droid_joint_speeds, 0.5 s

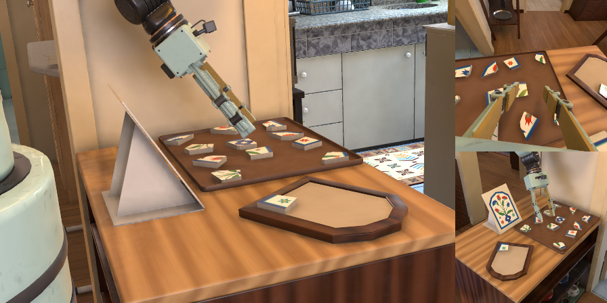R joints -68 63 81 -50 49 -54, 548 772 97, 54 -22 -82, -34 -94 3, 71. Torso joints 180. Camera 151 -516 439, 26 92 -29, 95 -29 -7

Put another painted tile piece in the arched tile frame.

[-0.04, 0.20, -0.41, -0.01, -0.04, -0.41, 0.60, 0.000]
